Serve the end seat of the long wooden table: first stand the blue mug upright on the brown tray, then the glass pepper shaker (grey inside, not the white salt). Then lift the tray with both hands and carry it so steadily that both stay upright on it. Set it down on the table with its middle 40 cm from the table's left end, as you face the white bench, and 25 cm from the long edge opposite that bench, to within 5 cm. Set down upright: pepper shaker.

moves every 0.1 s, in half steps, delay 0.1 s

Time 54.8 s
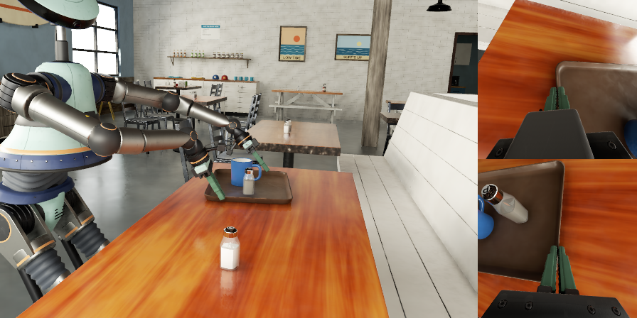C512 R488611597548586517494523403003e410553536 L532611698563575480495478403003e427541714

R498502501500498500522 L500500494499500498522
hold
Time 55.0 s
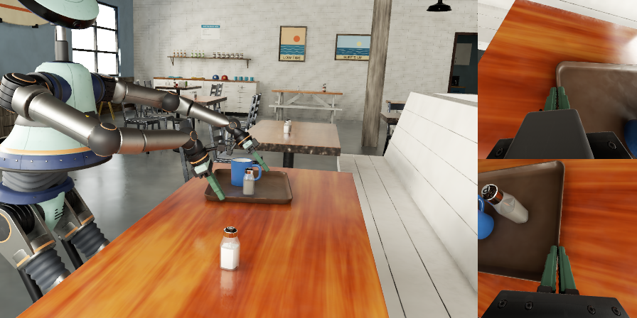C512 R488611597548586517494523403004e410553536 L532610698563575479495477403005e427541714

hold
hold
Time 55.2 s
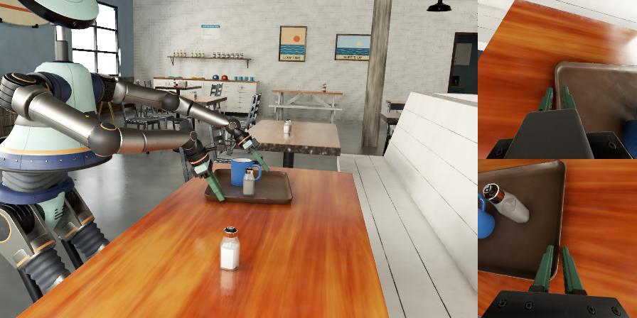C512 R488611598548586518495523403021e410553536 L532610697564574479495477403023e427541714

hold
hold
R496492498 L496492501
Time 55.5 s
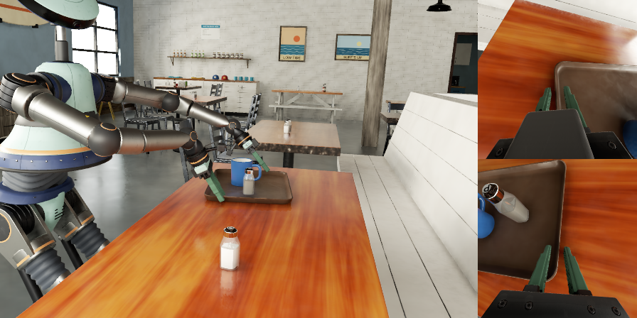C512 R488611598548586518495523403025e410553536 L532611697564574479495477403025e427541714

R490474495 L487476506
R482454492 L477456507
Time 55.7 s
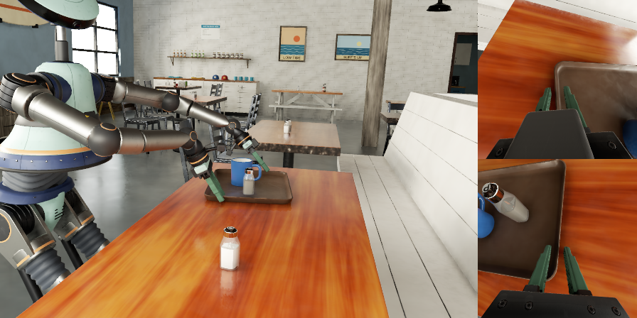C512 R487611598548586518495523403025e410553535 L531610697564574479495477403025e426540715

R475440490 L468442506
R471430491 L464432502
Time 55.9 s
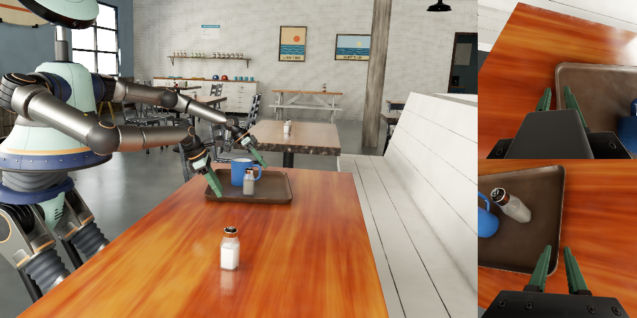C512 R486606597548586518495523403025e410552533 L529606698564574479495477403025e424537719

R468426491498500501500 L463428497501500502500
R468426491 L466428495e468460533
